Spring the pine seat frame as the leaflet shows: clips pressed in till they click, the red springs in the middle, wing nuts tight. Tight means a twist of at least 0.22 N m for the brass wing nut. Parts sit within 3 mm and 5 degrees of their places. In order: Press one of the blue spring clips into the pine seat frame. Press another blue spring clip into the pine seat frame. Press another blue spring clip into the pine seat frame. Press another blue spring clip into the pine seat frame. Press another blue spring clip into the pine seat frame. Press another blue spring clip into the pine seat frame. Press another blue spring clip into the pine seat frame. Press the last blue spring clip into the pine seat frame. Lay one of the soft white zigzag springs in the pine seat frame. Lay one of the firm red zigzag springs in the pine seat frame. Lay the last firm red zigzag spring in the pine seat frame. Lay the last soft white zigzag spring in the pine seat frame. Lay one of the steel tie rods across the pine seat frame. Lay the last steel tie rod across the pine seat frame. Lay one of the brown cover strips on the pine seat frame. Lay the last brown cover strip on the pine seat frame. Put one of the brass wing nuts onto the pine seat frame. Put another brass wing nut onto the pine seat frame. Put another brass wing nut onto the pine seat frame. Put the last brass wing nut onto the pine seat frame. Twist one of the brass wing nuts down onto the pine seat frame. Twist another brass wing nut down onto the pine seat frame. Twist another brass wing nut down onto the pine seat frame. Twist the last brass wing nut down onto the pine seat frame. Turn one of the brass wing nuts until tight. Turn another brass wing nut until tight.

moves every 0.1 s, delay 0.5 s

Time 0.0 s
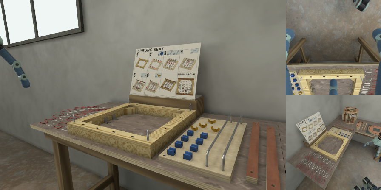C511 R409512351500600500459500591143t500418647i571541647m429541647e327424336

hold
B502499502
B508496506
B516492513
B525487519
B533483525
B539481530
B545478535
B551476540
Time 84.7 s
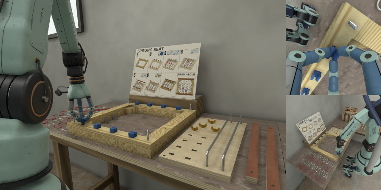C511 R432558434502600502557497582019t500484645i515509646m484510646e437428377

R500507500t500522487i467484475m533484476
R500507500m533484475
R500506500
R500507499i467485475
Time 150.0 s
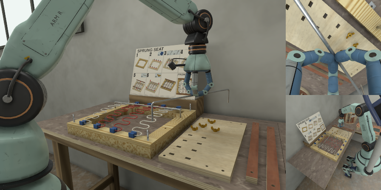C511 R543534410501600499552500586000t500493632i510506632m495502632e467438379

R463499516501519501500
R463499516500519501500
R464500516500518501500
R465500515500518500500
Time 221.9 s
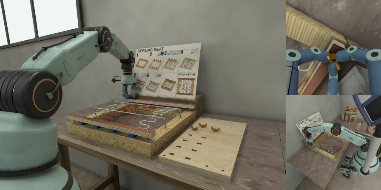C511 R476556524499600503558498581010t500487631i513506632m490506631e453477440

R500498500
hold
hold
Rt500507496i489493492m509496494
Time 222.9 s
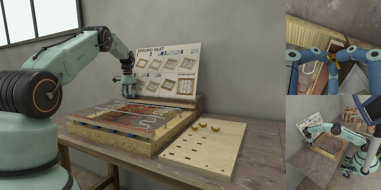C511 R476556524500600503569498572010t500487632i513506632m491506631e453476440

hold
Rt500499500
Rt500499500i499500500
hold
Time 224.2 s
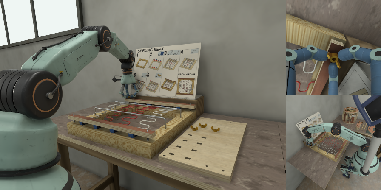C511 R476554524500600503570498572020t500482631i516508632m486508631e453475439

R536500459499498500500
R536500459499495500500
R536500459499490500500
R536500459499487500500
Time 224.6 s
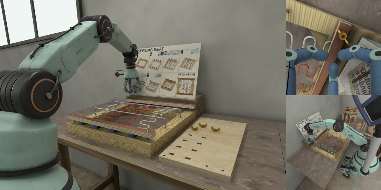C511 R485546513500600503570498572022t500481632i517509632m484509631e457463430

R535500460499487499500
R536500459499487499500
R536500460500487500500
R536500459500487500500
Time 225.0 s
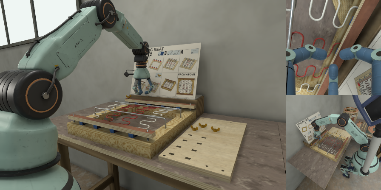C511 R501546495499600503565498576026t500479632i518510633m482510632e463455420

R536501459499487499500
R537500460499487499500
R536500460499487500500
R536501459499487500500
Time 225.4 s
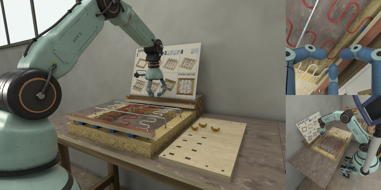C511 R517546477499600502548498588026t500479632i518510633m482510632e468450411

R536501458499487499500
R536500459499487499500
R536500459499487499500
R536501459500487500500
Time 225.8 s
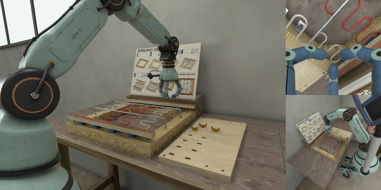C511 R533546459499600502530498595026t500479632i518510633m482510632e474449405

R536501460500487500500
R534508463499487499500
R530520466499486499500
R521531476499487499500
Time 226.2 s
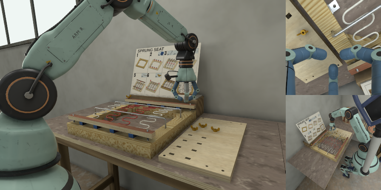C511 R549546440499600502510499599026t500479632i518510633m482510632e481451398

R510538488500487499500
R502535497500487499500
R500527500499487499500
R500516501500490499500
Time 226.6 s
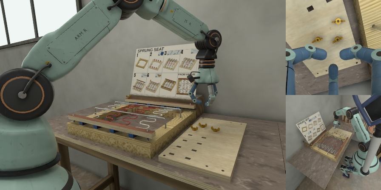C511 R564549423499600501490499599026t500479632i518510633m482510632e490456393

R499507501500495500500
hold
hold
hold
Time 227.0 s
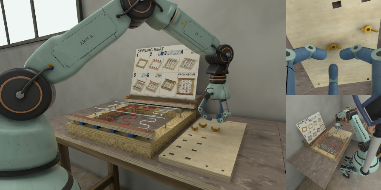C511 R568564418499600501470499595026t500479632i518510633m482510632e495463394

R500506499
R500512499500500499500
R499514499
R499512499
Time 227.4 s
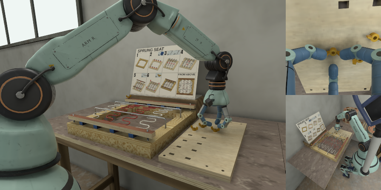C511 R568567418499600500463499593026t500479632i518510633m482510632e496463394

hold
R500502500
Rt500506500i496498500m504498500
Rm508495500
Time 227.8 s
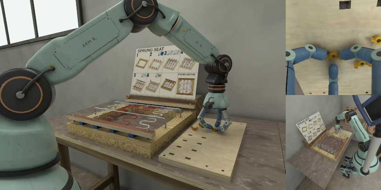C511 R568571418500600500463500593026t500479632i518510633m482510632e496465394

Ri496498500m504498500
Rt500504500i496498500m504498500
Rt500499500i496498500m499501500
Ri496498500
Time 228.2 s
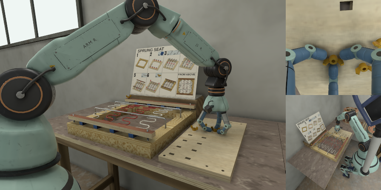C511 R568573418500600500463500593025t500480632i518510632m483510632e497465395

Rt500502498i496498497m504497497
Rt500510494i489494490m514492490
Rt500516489i482490483m521488482
Rt500516489i481490483m521488481
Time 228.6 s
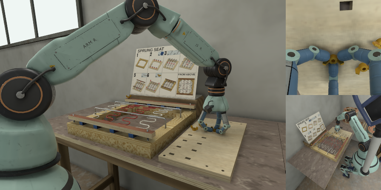C511 R568573418500600500463500593015t500485633i514508633m487508633e497465395

Ri482490484
Rm521487481
hold
hold
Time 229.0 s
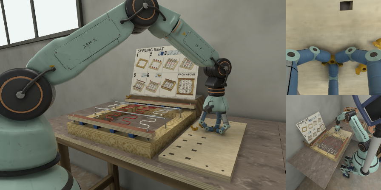C511 R568573418500600500463500593010t500487631i510505630m488507631e497465395

R500490500
R500479500500503500500
R500469500500509500500
R500461501500515500500
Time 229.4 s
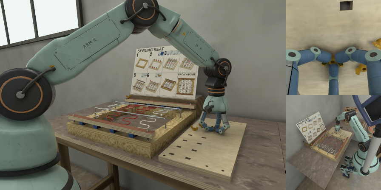C511 R568573418500600500463500593010t500487631i510506630m488507632e497465395

R498457506500518500500
R496458515500518500500
R494469529500518500500
R491482540500518501500
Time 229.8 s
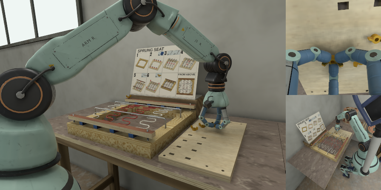C511 R568564418500600500469500595010t500487631i510506630m488507632e494461394

R490493545500518501500i482491484m521487480
R490498547500518500500
R489500548500518500500
R489501548500518500500
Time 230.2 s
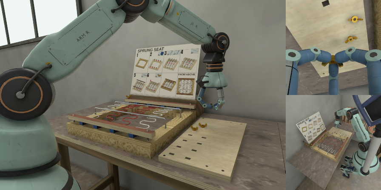C511 R566547425501600500496500600010t500487631i510506630m488507632e489456394

R489502547501516500500
R490504546501514500500
R492510537501508500500
R494516526
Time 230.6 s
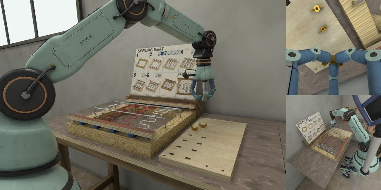C511 R562545445500600500524500597010t500487631i510506630m488507632e489461403

R498518513
R500516504
R500509500500500500500i482491485
hold
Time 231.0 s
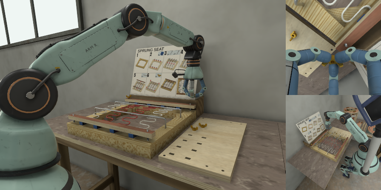C511 R558548464500600500542500591010t500487631i510506630m488507632e489471413

R500501500
hold
R500500500
hold
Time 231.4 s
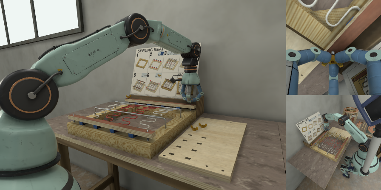C511 R557554468500600500542500591010t500487631i510506630m488507632e490475415

R499500500500500499500
R499501500500500498500
R498503500499500498500
R499504500
R500504501
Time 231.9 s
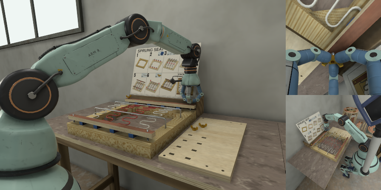C511 R557554468500600500542500591010t500487631i510506630m488507632e490475415

R500505500500501500500
R500504500500503500500
R500503500500507500500
R500503500500509500500i482492486
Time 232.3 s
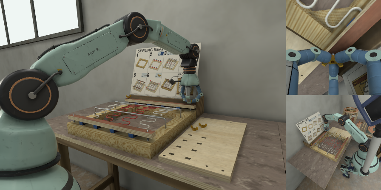C511 R556555468503600499542500591010t500487631i510506630m488507632e489473415

R500502500500510501500
R500501500500507501500
R500499500
R500498500500501500500
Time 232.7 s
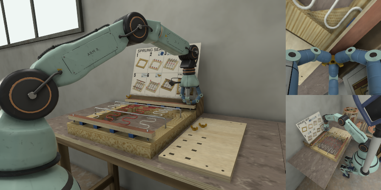C511 R557556468503600499546499589010t500487631i510506631m488507631e489473415

hold
R500498500
Rt500513490i483493487
Rm520487481
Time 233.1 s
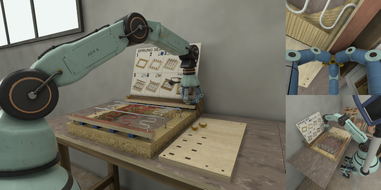C511 R557556468503600499556499583010t500487631i510506631m488507632e489474415

R500500500
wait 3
Rt500508494i489496493m513492489
Rt500501499i498499499m503498499
Rt500498500i501501500m499501500
Rt500496500i503502500m497502500
Rt500496500i504503500m496502500
Ri503502500
Rt500498500
hold
hold
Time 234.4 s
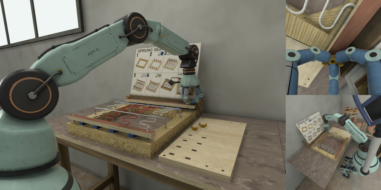C511 R556556468503600499556499583012t500486632i511506631m487508632e489474415

Ri501501500
Rt500499501i502501501
Rm499500500
Ri502501501
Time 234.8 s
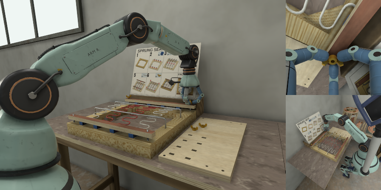C511 R557556468503600499556499583021t500482631i515508631m484510632e489474415

R500497500
R500491500
R500486499
R500483497
R501482492t500498500i501501500m499500500
R502486483500498500500
R503490474500494501500i501501500
R503495469500487501500
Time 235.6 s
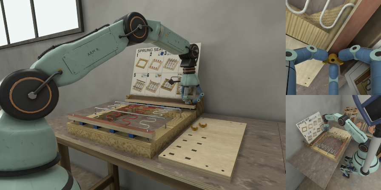C511 R556553468503600499556499583023t500481632i517509632m483510632e488473415

R503498468499483500500
R503499469499482500500
R503500469499482501500
R503500468500482501500
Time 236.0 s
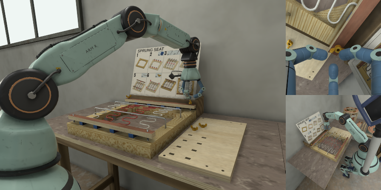C511 R557547462503600499554499584025t500479632i517510632m483510632e487466410

R503503469500482501500
R503507470499481500500
R503514473499481500500
R502521480500482501500
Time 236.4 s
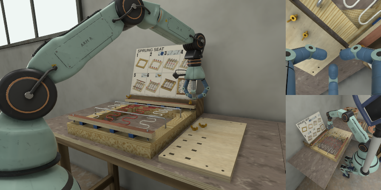C511 R558546448503600500531500595026t500479632i518510632m482510633e486459404

R501526489500482501500
R501526495499482500500
R500523499499482500500
R500519500500481500500
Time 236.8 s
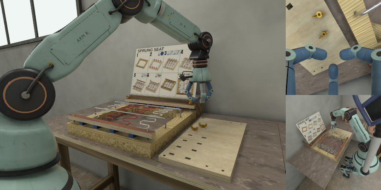C511 R560548435502600500503500600026t500479632i518510632m482510633e486455398

R500515500500482500500
R500512500500482500500
R500509501500485500500
R500504500500492500500
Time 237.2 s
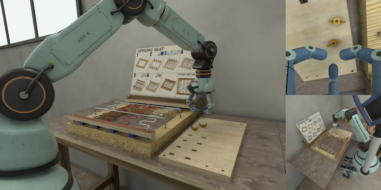C511 R560559430501600500475500597026t500479632i518510632m482510633e489458398

R500501500
hold
hold
R500507499
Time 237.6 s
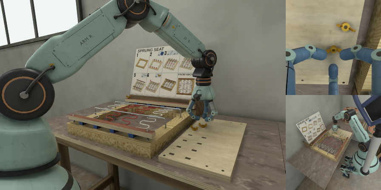C511 R560565430501600500449500586026t500479632i518510632m482510633e490461399

R500515499
R499517499500500501500
R499514500
R500508500
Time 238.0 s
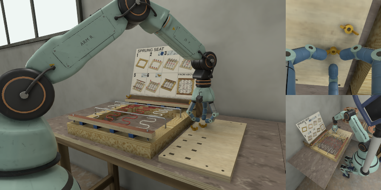C511 R560566431501600500446500584026t500479632i518510632m482510633e491461399

hold
Rt500505500i495497500m504498500
Ri492495500
Ri496498500
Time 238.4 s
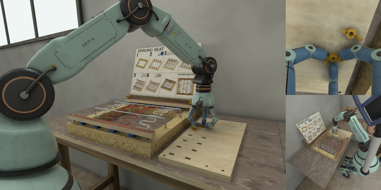C511 R560572430500600500446500584026t500479632i518510632m482510633e493464400

Rt500504500i496498500m504498500
Ri497498501m501499501
Rt500503500i500500501m499500500
Rt500499500m501500500
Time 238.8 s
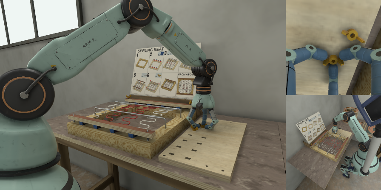C511 R560573430500600500446500584019t500483632i514508632m485509632e493464400

Rt500505496i492495494m509495494
Rt500511491i484491486m518490486
Rt500516488i479488480m522487480
Ri480490482m521488482
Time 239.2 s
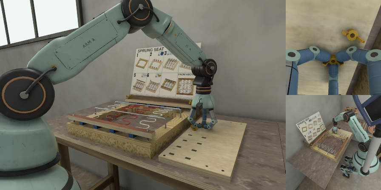C511 R560573430500600500446500584014t500486633i511506633m486508633e493464400

Rt500515490
hold
hold
R500490500t500514490i481489483m520488482
R500477500
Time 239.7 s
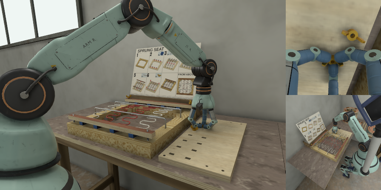C511 R560573430500600500446500584010t500487631i510505631m488507631e493464400

R499464500500501500500t500513491i482490484m520488483
R498457500500502500500
R490454501499504500500t500512491m519489484
R478458502499505500500i483491485
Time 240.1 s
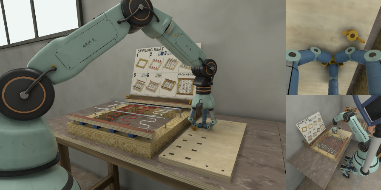C511 R560572430500600500446500584010t500488631i510505631m488507632e492463400

R464472503500505500500
R453487504500505501500
R448496505500505501500
R448499505500504501500
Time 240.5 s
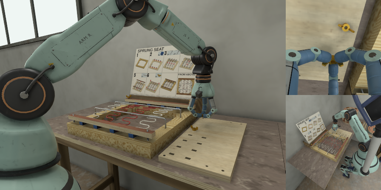C511 R559556430500600500448500585010t500487631i510505631m488507632e486454397

R447500505500504501500
R447500505500505500500
R447500505500505500500
R447500504500505501500
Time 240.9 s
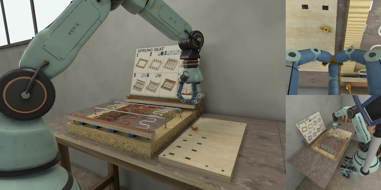C511 R542546432500600500455500589010t500487631i510505631m488507632e471442395

R447500504500505501500
R448500505500505501500
R448500505500505501500
R448500505500505501500
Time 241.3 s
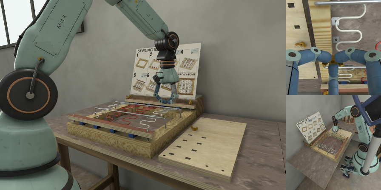C511 R518546434501600500461500592010t500487631i510505631m488507632e457434391

R448500505500505501500
R447500505500505501500
R447500505500504501500
R447501506500504501500
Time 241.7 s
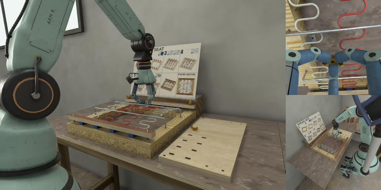C511 R495546436501600500469500595010t500487631i510505631m488507632e446429385

R447501506500505502500
R447500505500505502500
R448500505
R447500505500501501500
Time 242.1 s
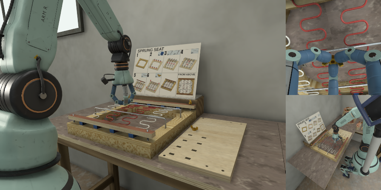C511 R472546438502600500476501597010t500487631i510505631m488507632e440426379

R447501506
R448503506
R457509505
R467515504t500512492i484491486m518489484
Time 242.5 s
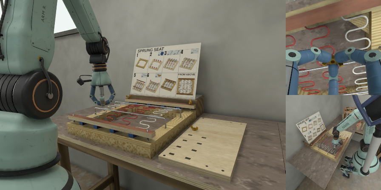C511 R448546440501600499483501598010t500487631i510505631m488507632e438426376

R482519503
R494518502
R500510501
R500503500
